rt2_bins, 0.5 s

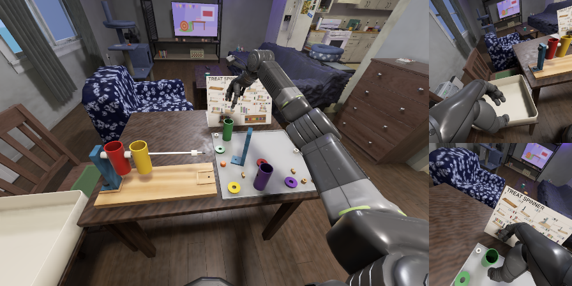R 705 -354 248, -4 26 -97, 97 -20 -9, 68, tips 15 6 124, 24 88 125, 7 88 125, -10 40 66, -22 39 59. L 313 524 274, 0 -35 -94, -100 -1 0, 26, tips 15 -26 124, 24 -67 126, 6 -67 126, -10 -41 66, -21 -39 60. Base. Head -21 37. Camera 121 -30 579, 69 -29 -67, -36 -93 4

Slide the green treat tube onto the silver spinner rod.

0 135 125 64 83 124 142 75 128 128 128 128 128 128 128 128 128 128 128 128 128 128 128 128 128 128 128 128 128 186 128 128 128 128 128 128 128 128 128 128 128 128 128 128 128 128 128 128 128 128
